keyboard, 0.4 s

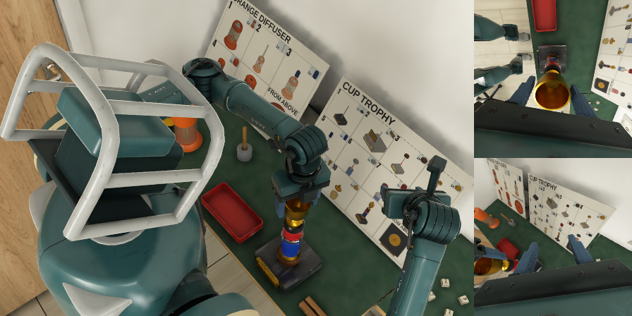R 330 906 599, 4 68 73, 100 0 -5, 59. L 127 985 617, 0 100 0, 92 0 38, 68. Base. Camera 2021, 0 80 60, 100 0 0

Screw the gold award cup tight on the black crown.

L> x20
